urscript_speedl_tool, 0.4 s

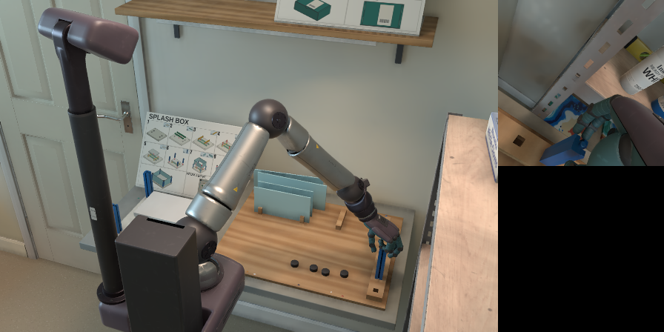R 390 1064 1229, 0 100 0, 94 0 -34, 34, tips 15 22 124, 24 71 125, 6 71 125, -10 40 66, -21 40 59. Base. Camera 1202, 0 53 85, 100 1 0

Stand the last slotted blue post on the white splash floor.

speedl(in_tool([0.000, 0.000, 0.004, 0.00, 0.00, 0.00]), a=5)
rq_move(184)
set_thumb([0.000, 0.014, 0.000])
set_index([0.002, -0.013, 0.000])
set_middle([-0.002, -0.013, 0.000])
set_ring([0.000, 0.000, 0.000])
set_little([0.000, 0.000, 0.000])
set_base([0.000, 0.000, 0.000])
